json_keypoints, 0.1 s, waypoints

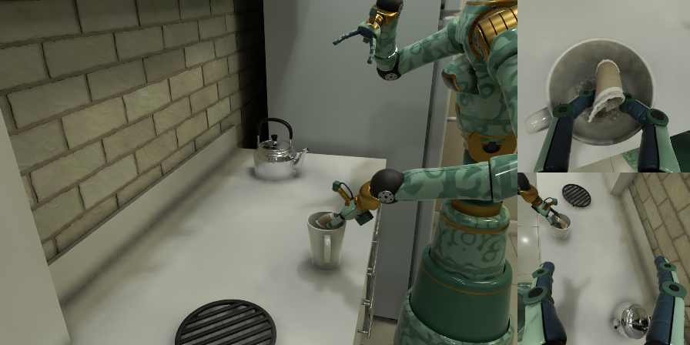R 335 38 429, 42 70 -57, 88 -17 43, 83, tips 0 -50 96, 0 49 97. L 334 329 102, 67 -22 -71, -31 -95 0, 2, tips 0 11 95, 0 -2 95. Camera 199 1107 565, 32 -86 -39, -94 -33 -5
{"right": {"points": [285.0, -46.7, 497.7, 289.6, 46.7, 406.5, 380.9, 28.8, 451.2], "thumb": [0.0, -49.5, 96.5], "index": [0.0, 49.0, 96.9]}, "left": {"points": [253.3, 355.7, 186.4, 330.5, 319.0, 101.6, 337.2, 339.6, 101.5], "thumb": [0.0, 10.5, 95.4], "index": [0.0, -2.0, 95.2]}}

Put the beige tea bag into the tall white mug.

{"right": {"points": [284.8, -47.5, 497.7, 289.5, 46.0, 406.6, 380.8, 28.0, 451.3]}, "left": {"points": [253.2, 354.8, 187.8, 328.1, 310.6, 102.8, 340.0, 348.2, 102.9], "thumb": [0.0, 15.5, 96.4], "index": [0.0, -14.7, 96.7]}}
